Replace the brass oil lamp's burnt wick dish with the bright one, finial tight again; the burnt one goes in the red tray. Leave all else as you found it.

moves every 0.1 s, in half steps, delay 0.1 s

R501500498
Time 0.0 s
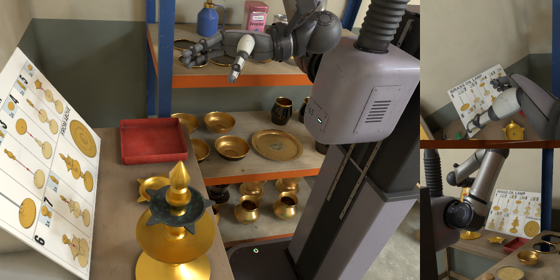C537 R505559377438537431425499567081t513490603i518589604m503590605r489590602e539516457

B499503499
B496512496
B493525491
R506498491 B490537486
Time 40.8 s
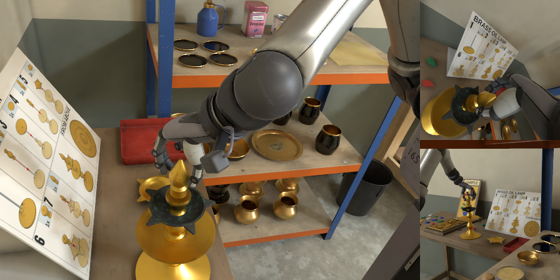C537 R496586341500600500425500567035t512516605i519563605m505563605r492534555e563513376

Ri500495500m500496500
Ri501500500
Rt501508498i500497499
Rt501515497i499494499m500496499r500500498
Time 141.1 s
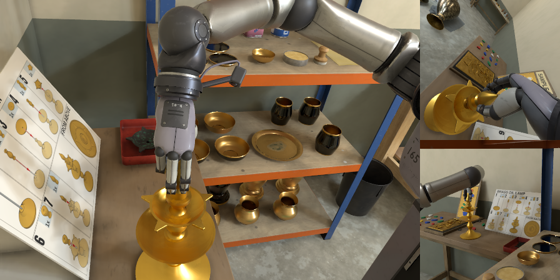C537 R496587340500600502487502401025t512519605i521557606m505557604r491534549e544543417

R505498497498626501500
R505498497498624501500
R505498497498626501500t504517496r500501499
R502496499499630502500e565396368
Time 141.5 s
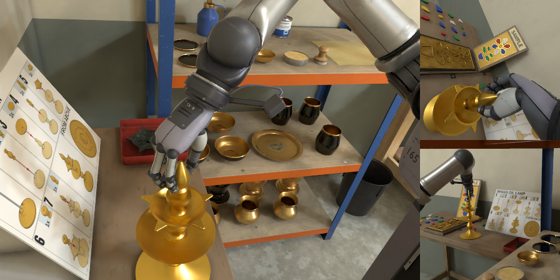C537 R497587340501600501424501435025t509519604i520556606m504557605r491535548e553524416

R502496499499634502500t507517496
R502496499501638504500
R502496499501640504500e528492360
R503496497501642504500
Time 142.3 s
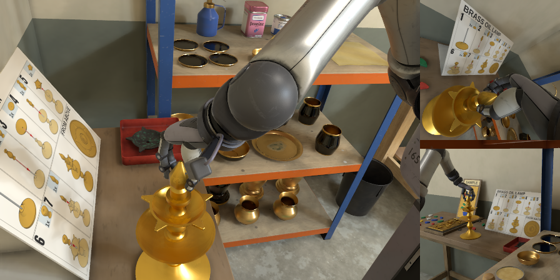C537 R497587340499600500435499576025t512519605i520557606m504557605r491536547e562515375

R503496497501484498500t501498500i500502500m500502500r500499500e495496517
R503496497501424498500t501497500i500504500m500503499
R503498497501382498500t501496500i500504500m500504500e513452589
R504498499501366498500t501497500i500505500m500504500r500499503
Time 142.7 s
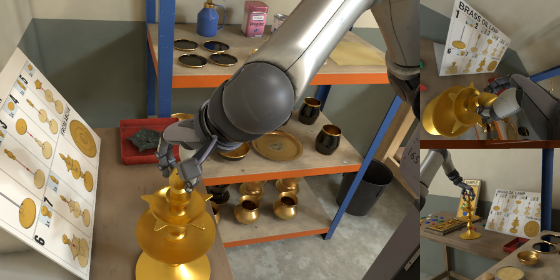C537 R496587340500600501427499568031t512516605i520560606m504560605r491535547e560516376

R505498497501362498500t501499500i500503500m501502501r500499504e498476622
R505498497501360498500m501501500r500499505
R505500497498362499500t500501500r500499505
R502500499498364499500i500499500r500500505e460560638
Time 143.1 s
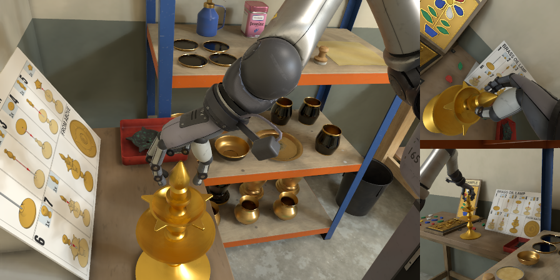C537 R497587340501600502400501494036t513515605i520564606m505563605r492534551e560511395

R501500498498370499500e447596633
R498498501498376499500
R495498503498378499500
R497500503498376499500
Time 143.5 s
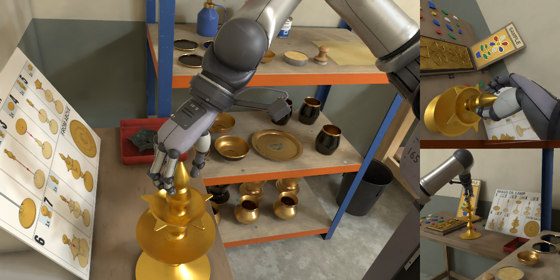C537 R497587340500600502432501427035t513515605i520563606m505563605r491534555e553524416

R500500500498372499500e451614503
R500500500498368499500
R501500498499364498500
R503500497499360498500
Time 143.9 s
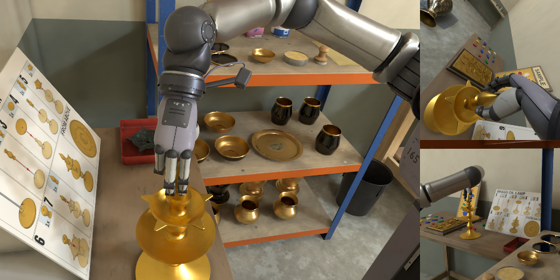C537 R496587340500600502499502400035t513515605i520563606m505563605r491534555e545542419

R505498495498374499500t500505500i500493500m500495501
R505498495498416499500m500495501
R505498497500458500500t500505500i500493500m500495500
Rt500502499i499497499m500498499
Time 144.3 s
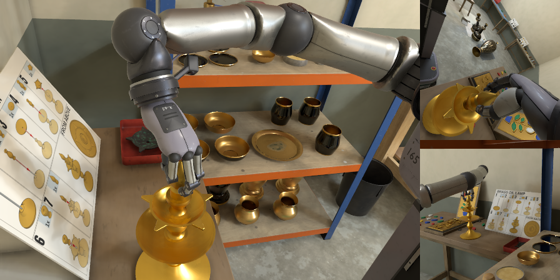C537 R497587340500600500559500419029t513517605i521558606m505559606r491534555e539549401

Rt500508498i499495498m500497498r500500499
Rt501514497i499493498m500495498r500500497
Rt501517496i499491498m500493498
hold
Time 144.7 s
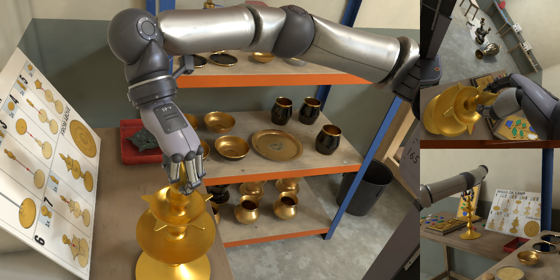C537 R497587340500600501562500421026t513519604i520557605m505557605r491534554e539550399

Rt501518495i498490497m499493498r500500498
R502498499500518500500t502528490i498485495m499488495r500500498
R502498499500540500500t503533487i497482494m499486494r500500498e503498551
R502498499499558502500t504534486m500486494r500500498
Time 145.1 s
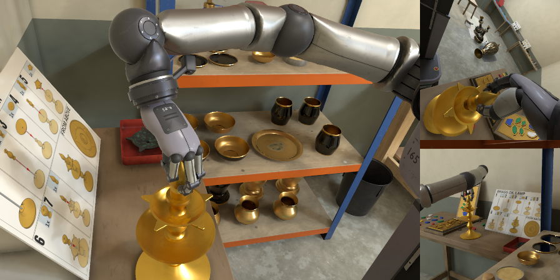C537 R497587340500600501558500418024t512519604i520556605m505557605r492534551e539549400

R502498499499564502500r500500498
R502498499499568502500r500501498
R503498497498568499500t504531487r500501498
R502498499498568499500t504529489i498484495m499487495e520478555
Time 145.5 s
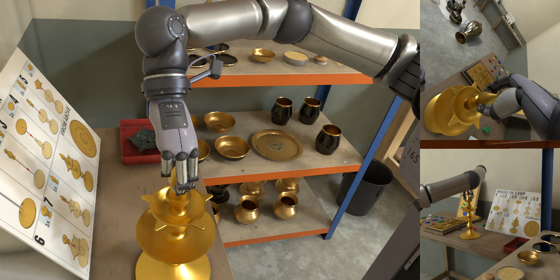C537 R497587340500600501524501403024t512520604i520556605m505557605r491535549e541547411

R501498498498568499500t505528490i498485495m499488496r500501499
R501498498500568500500t505527491i498486496m499489496r500501499
R501498498499568502500t506525492m500489496
R501498498499568502500t506524492i498487496
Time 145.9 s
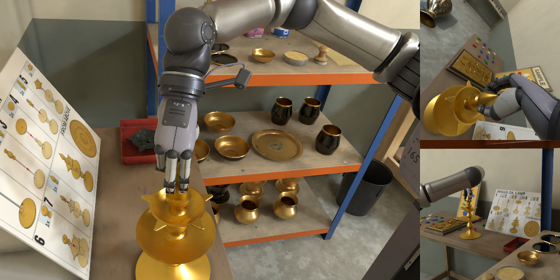C537 R497587340500600501484501401024t510520604i520556606m504557605r491536547e544543419

R501498498500568500500m500490496e525446507
R501498498500552500500t506523493i498488496m500491497
Rt506522494
Rt507521494
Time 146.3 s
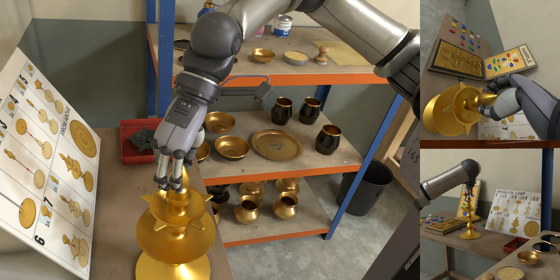C537 R497587340500600501452500413024t510520604i521556606m505557605r491536547e548534421

Rt508521494i498489497
hold
Rt509522494i497489497
Rt509523493i497488496
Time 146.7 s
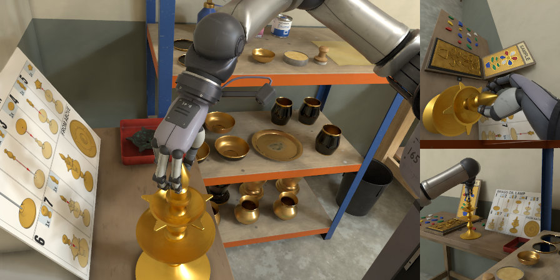C537 R497587340500600500449500414024t510520604i521556606m505557605r491536547e549533421

hold
R501498498
Rt509524492i497487496m500490496
hold
hold
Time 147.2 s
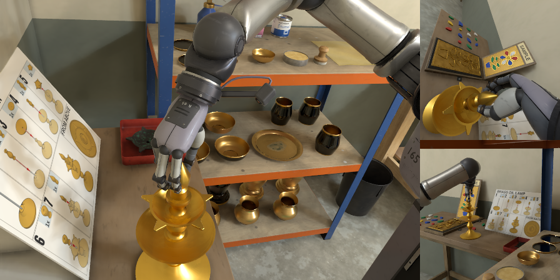C537 R497587340500600501450500414024t511520604i521556606m505557605r491536547e549533421

R501498498500502500500t505515496i498492498m500494498
R501498498500504500500t501503500i500499500m500499500
Rt500499500i500501500m500501500
Rt500498500i500503500m500503500
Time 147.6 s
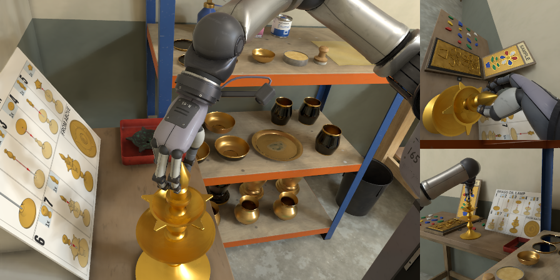C537 R496587340500600500449500414026t511519604i521556606m505557605r491536547e549533421

Rt500497500i500504500m500504500
Rt501495500i500507500m500506500r500499501
Rt501489499i500512499m500511500r500499504
Rt502492500
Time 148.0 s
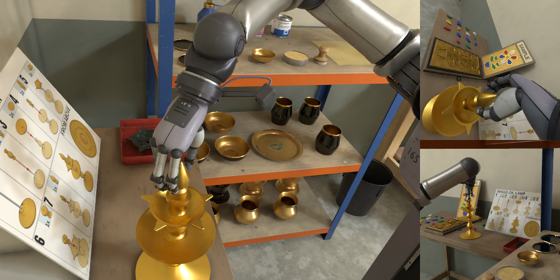C537 R496587340500600500448500415034t511515605i521561606m505561605r491536547e549533421

Rt501495500i499506500r500499505
Ri499502500r500499504
R502490499r500499504
R502470499
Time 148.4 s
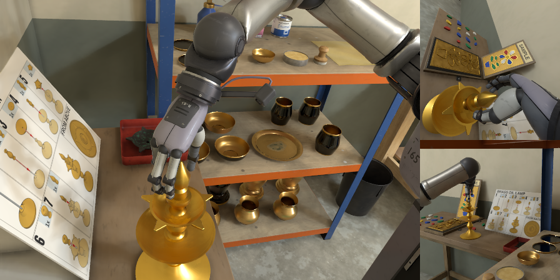C537 R496587340500600500448500415051t512507604i520571605m505570605r492534553e549533421

R502448499t501501500
R502430499r500500501
R510424503497504503500
R523426508493512511500
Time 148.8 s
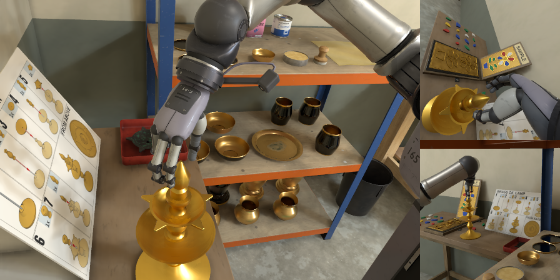C537 R496580340500600500448500415050t513508604i520571605m505571605r492534555e550530421

R537438516487520517500e548462546
R548448523483526522500
R555456527481528526500
R559460528478530527500
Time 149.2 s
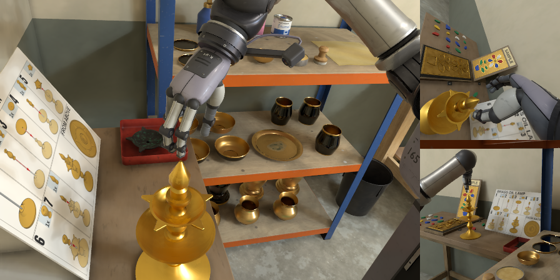C537 R501569342491599495440491420050t513508604i520571605m505571605r492534556e557524427

R562464525478530527500
R560466525479530525500e576468541
R551470520482524522500e559482535
R538478514485518517500
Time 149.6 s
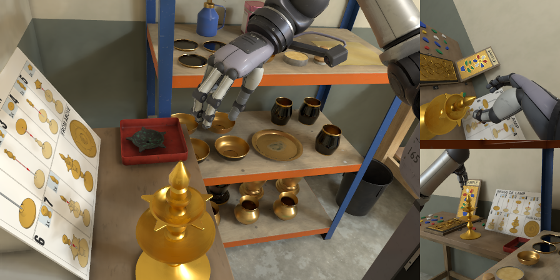C537 R510563347474595486431471434050t513508604i520571605m505571605r492534556e571516435

R523486508491512510500
hold
hold
hold
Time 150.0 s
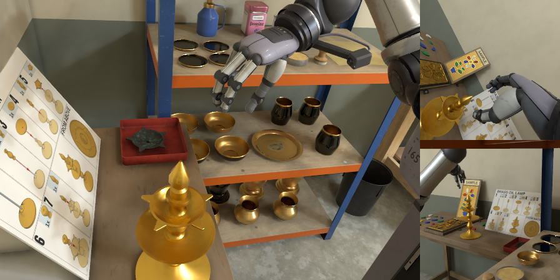C537 R514560350465592482428461443050t513508604i520571605m505571605r492534556e576515439

hold
R501500498500500500500
hold
hold
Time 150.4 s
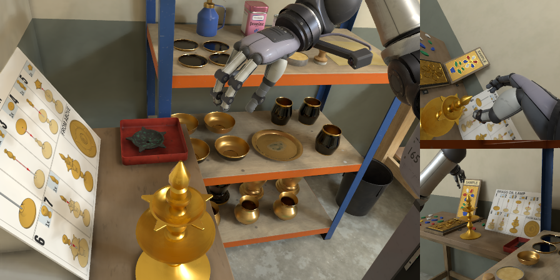C537 R514560350465592482428461443050t513508604i520571605m505571605r492534556e576515439

R501498496
hold
hold
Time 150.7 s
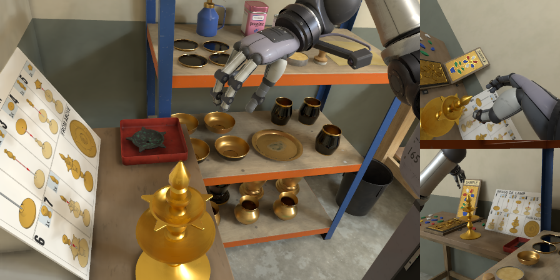C537 R514560350465592482428461443050t513508604i520571605m505571605r492534556e576515439

hold
R501500498
done
